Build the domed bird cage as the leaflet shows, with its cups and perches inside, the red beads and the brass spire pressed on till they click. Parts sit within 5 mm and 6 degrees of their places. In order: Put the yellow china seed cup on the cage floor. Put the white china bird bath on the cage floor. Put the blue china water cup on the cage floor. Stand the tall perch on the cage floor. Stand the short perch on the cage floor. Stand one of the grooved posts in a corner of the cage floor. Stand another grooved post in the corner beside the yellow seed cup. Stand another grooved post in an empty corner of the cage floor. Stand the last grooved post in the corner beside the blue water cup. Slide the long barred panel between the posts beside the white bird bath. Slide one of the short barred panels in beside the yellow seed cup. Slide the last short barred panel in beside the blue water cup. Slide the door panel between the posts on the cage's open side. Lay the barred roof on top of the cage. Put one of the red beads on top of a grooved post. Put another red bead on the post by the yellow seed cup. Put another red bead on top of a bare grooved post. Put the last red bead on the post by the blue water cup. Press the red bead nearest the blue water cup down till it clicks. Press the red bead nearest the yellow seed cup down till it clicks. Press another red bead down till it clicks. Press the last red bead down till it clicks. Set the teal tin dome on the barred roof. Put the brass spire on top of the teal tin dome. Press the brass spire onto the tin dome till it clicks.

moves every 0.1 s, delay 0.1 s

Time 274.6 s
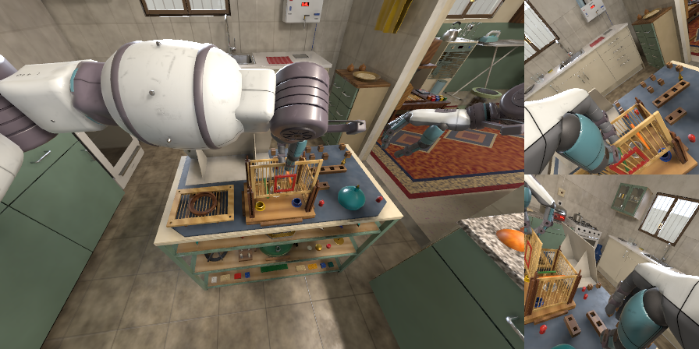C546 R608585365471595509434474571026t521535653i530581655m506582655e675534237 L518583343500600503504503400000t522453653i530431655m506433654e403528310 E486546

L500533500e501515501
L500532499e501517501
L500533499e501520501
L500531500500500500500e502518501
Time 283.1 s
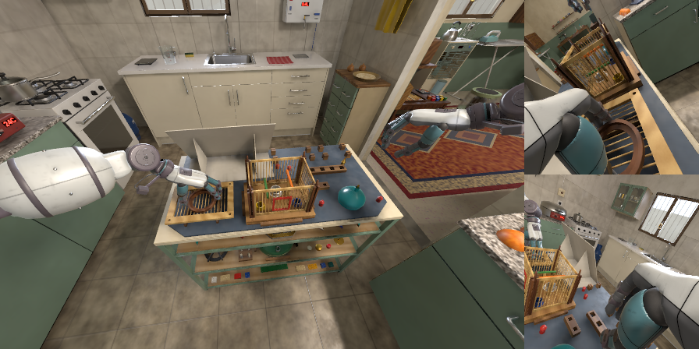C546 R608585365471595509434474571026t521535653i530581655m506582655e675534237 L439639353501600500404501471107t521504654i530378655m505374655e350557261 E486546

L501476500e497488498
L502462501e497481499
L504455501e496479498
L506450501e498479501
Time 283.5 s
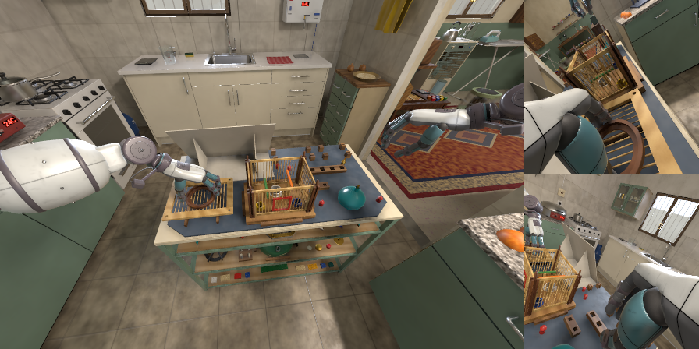C546 R608586365471595509434474571026t521535653i530581655m506582655e675534237 L440630354501600501404501471107t521504654i530378655m505374655e349553260 E486546

L509450501e499479502
L514449503e502478506
L519451503e505479510
L526456504e509480516
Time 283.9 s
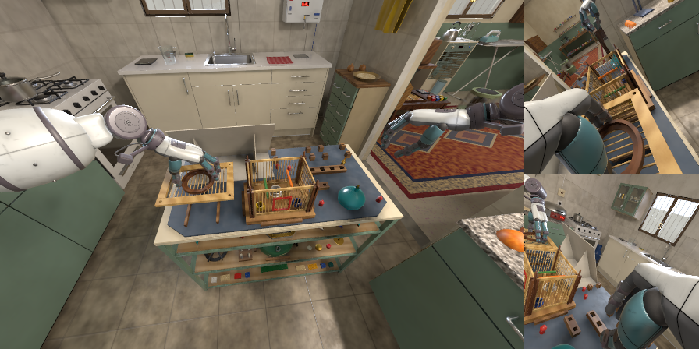C546 R608585365471595509434474571026t521535653i530581655m506582655e675534237 L444609354501600501404501471107t521504654i530378655m505374655e349543261 E486546

L532461505e513481521
L538466505e516483524
L543471505e519483526
L547477505e522487529
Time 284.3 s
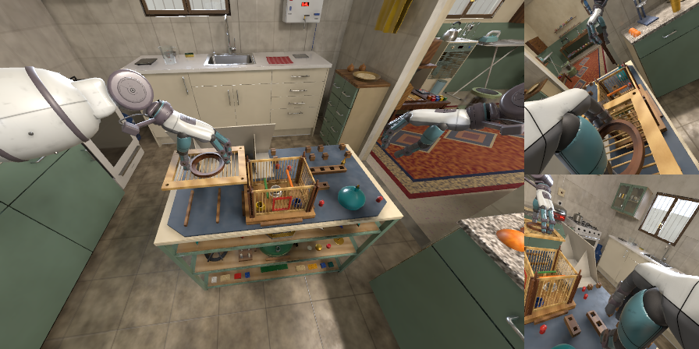C546 R608585365471595509434474571026t521535653i530581655m506582655e675534237 L457591356501600500404501471107t521504654i530378655m505374655e354535270 E486546

L549482505e525488530
L550489504499500499500e527490530
L551492504e528490529
L551499503e531494530
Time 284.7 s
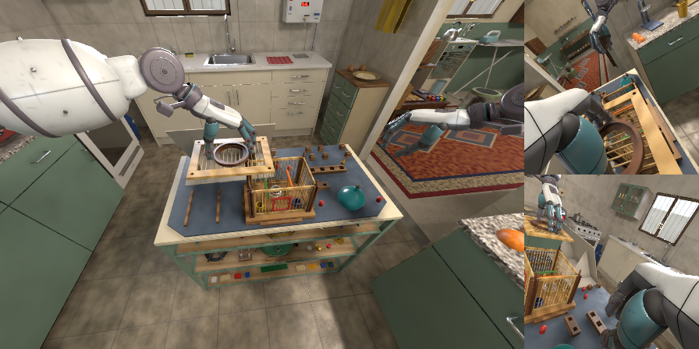C546 R608585365471595509434474571026t521535653i530581655m506582655e675534237 L478583358501600500404501471107t521504654i530378655m505374655e365529283 E486546

L552500503e531494528
L552503504e534495528
L550510503e535499527
L542515503e530503522
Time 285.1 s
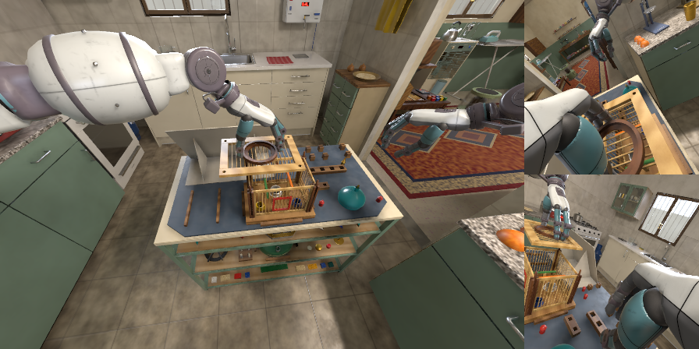C546 R608586365471595508434474571026t521535653i530581655m506582655e675534237 L501583360501600499404501471107t521504654i530378655m505374655e379526296 E486546

L532521503e522508516
L517523502e512511509
L505520500e503511503
L499511500e499507500
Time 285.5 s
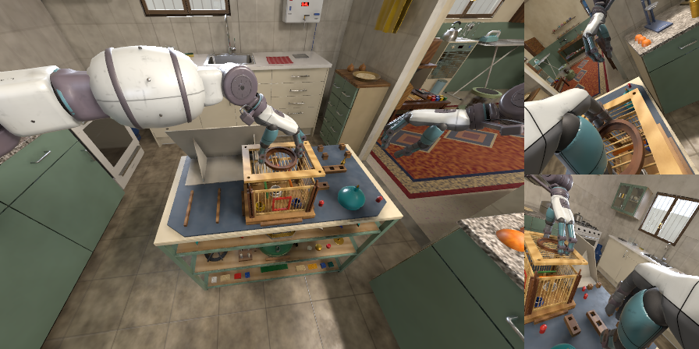C546 R608586365471595508434474571026t521535653i530581655m506582655e675534237 L515592361501600499404501471107t521504654i530378655m505374655e389529303 E486546

Le498503499
hold
hold
L500504500500501500500
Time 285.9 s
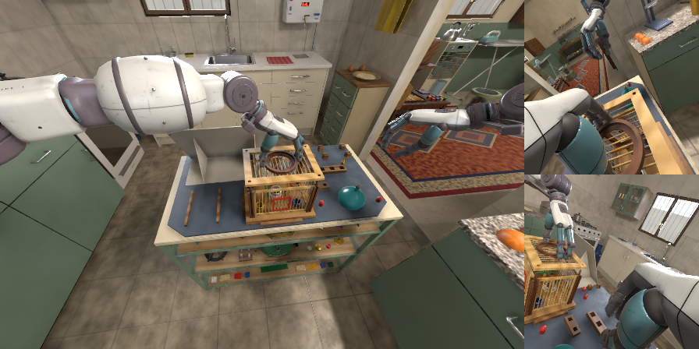C546 R608586365471595509434474571026t521535653i530581655m506582655e675534237 L515594361501600500404501471107t521504654i530378655m505374655e390531303 E486546

L500507500499501500500
L500508500
L500507500
L500508499
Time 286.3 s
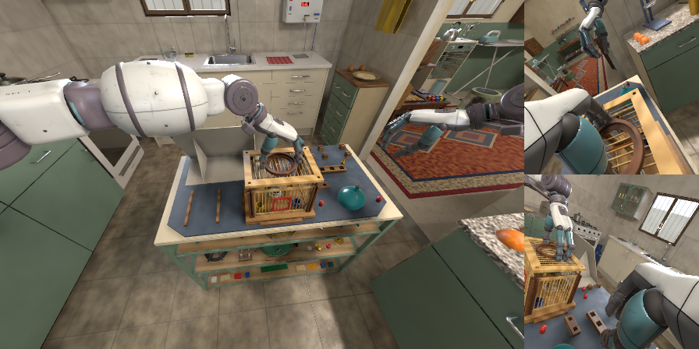C546 R608586365471595509434474571026t521535653i530581655m506582655e675534237 L515597361501600499404501471107t521504654i530378655m505374655e390533304 E486546

L500507499
L500504500
hold
hold
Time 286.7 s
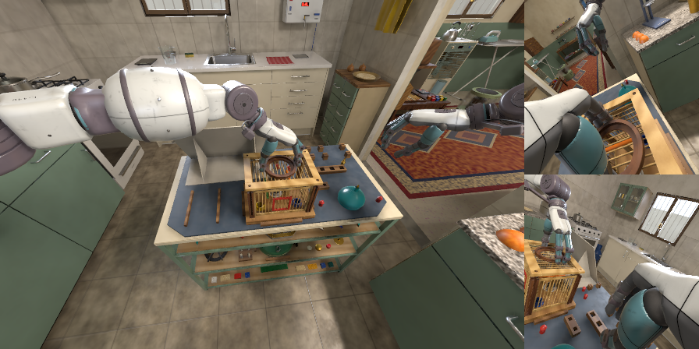C546 R608586365471595509434474571026t521535653i530581655m506582655e675534237 L515600361501600499404501471107t521504654i530378655m505374655e390534304 E486546

hold
L500503500
L500508500e500500500
L500510500
L501507500
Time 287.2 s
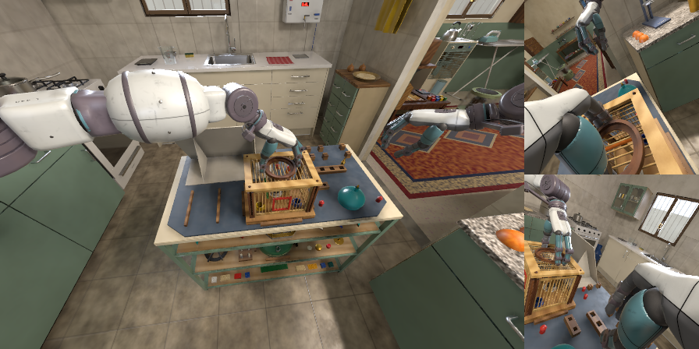C546 R608586365471595509434474571026t521535653i530581655m506582655e675534237 L515602361501600499404501472107t521504654i530378655m505374655e390535304 E486546

L500505499
hold
Lt499487502i499508501m501506500
L500500500
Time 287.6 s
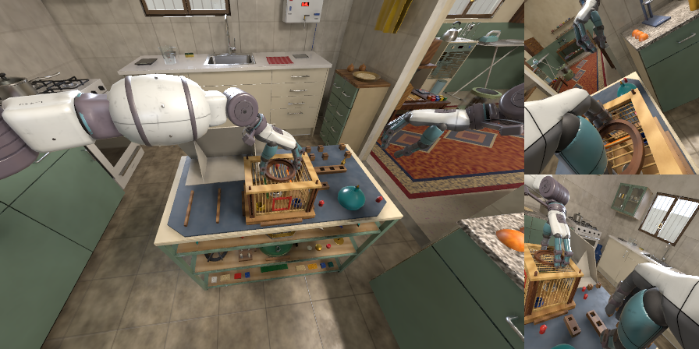C546 R608586365471595509434474571026t521535653i530581655m506582655e675534237 L515604361502600499404501471107t521504654i530378655m505374655e390536304 E486546

Lt500490501i500506501m501505500
Lt500496500i500501500m500501500
Lt501500500i500499500m499499500
L500500500i500499500
Lt500501500i500499500m500498500
Li500499500m500498500
Lt500503500i500497500m500497500
Lt500508498i500497499
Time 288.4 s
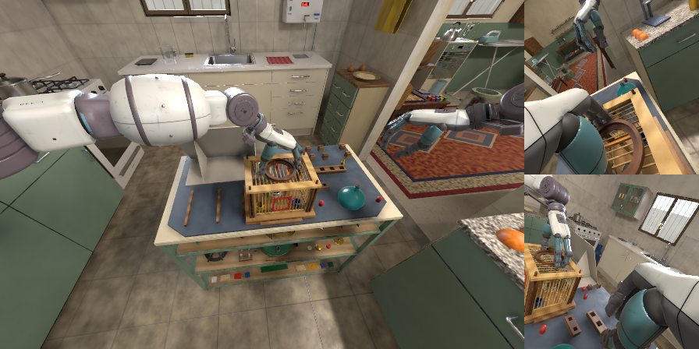C546 R608586365471595509434474571026t521535653i530581655m506582655e675534237 L515604361501600499404501471112t521506653i530375655m505372655e390536304 E486546

Lt500509498i500497499
Lm500499500
Lt500502500i500498500
hold
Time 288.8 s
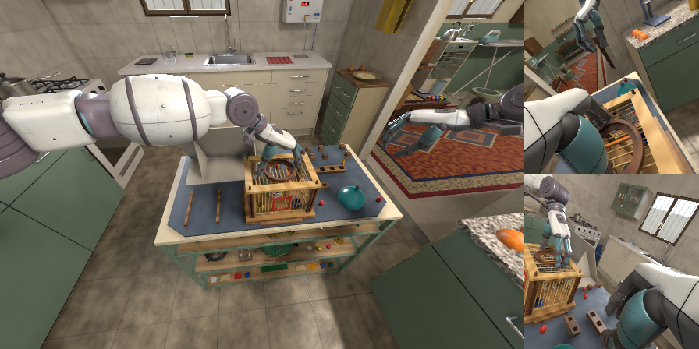C546 R608586365471595509434474571026t521535653i530581655m506582655e675534237 L515604361501600499404501471119t521515651i530371654m505370655e390536304 E486546

L500499500t500498501
L500493500
L500486500
L500483500
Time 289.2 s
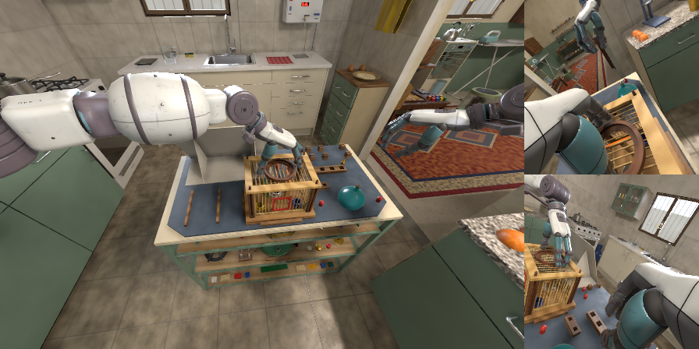C546 R608586365471595509434474571026t521535653i530581655m506582655e675534237 L515602361501600499404501471119t521513652i530371654m505370655e390535304 E486546

L500486500t500501500
L500492500
hold
hold
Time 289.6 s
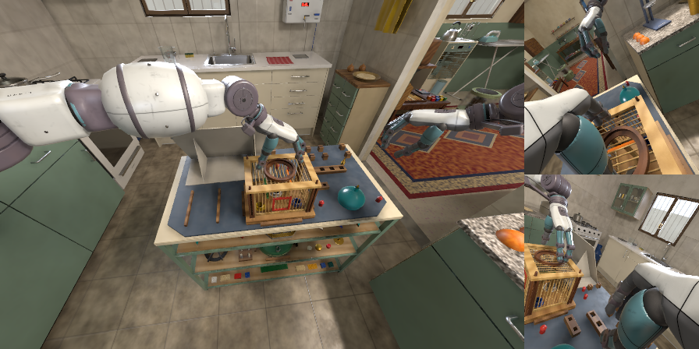C546 R608586365471595509434474571026t521535653i530581655m506582655e675534237 L515597361501600499404501471119t521514652i530371654m505370655e390533304 E486546

hold
Rt500498500i499502500m500499499 L500500500
Rt500488502i498514502m500490493
Rt499472502i495531502m501475471
Rt500460500i493539499m502474451
Rt501464496i494532495m502486456
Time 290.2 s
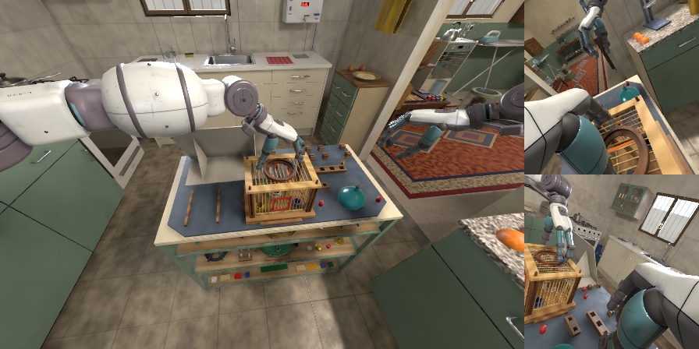C546 R608586365471595509434474571040t521522655i528598657m507567643e675534237 L515597361501600499404501471119t521514652i530371654m505370655e390533304 E486546

Rt501478496m501499473
Rm501501488
hold
Rm500500497
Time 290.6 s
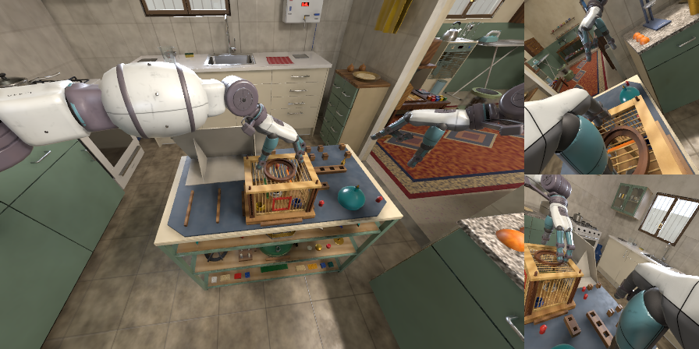C546 R608586365471595509434474571082t522487652i522624654m508554596e675534237 L515597361501600499404501471119t521514652i530371654m505370655e390533304 E486546

hold
hold
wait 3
R496490500500501499500t500509502i499496500 L497490499501499500500
R489482499499503499500t500513502i499493500 L491479498501498499500e492486494
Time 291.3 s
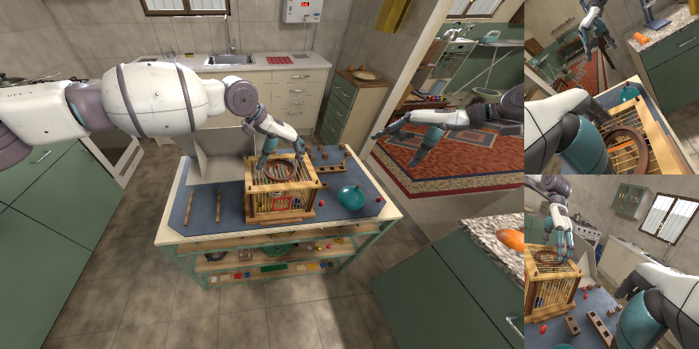C546 R608585365471595508434474571082t522486652i522624655m508554593e675534237 L515597361501600499404501471119t521514652i530371654m505370655e390533304 E486546

R475484497499507498500t500514501i500492499 L477473496500495498500e478484484
R463494496498510497500t500512500i500494499 L463475493500491497500e465489474
R456507497497513496500t500510500i500493499 L453478491501489496500e458491466
R454520498496515495500t500510500i500491500 L450483491500489495500e457494462
